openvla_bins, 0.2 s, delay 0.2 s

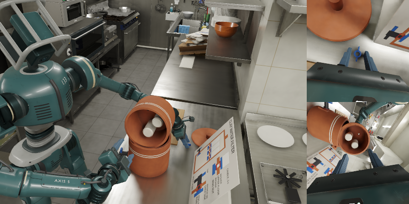R -101 173 899, 27 -39 88, -50 -84 -22, 60. L 189 233 1388, 44 81 39, -17 51 -85, 38. Base. Camera 919, 4 -86 -51

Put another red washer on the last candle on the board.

128 128 128 128 128 128 139 121 112 121 129 125 129 95 128 128 128
